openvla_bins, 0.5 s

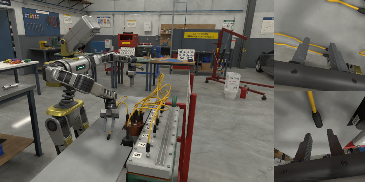R -170 231 1162, -4 95 -32, 100 3 -4, 32. L -42 -56 1639, -2 96 29, -16 28 -95, 41. Base. Camera 610, 2 -96 -28

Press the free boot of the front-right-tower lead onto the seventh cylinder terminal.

128 155 133 128 128 128 75 128 128 128 128 128 128 94 128 128 128
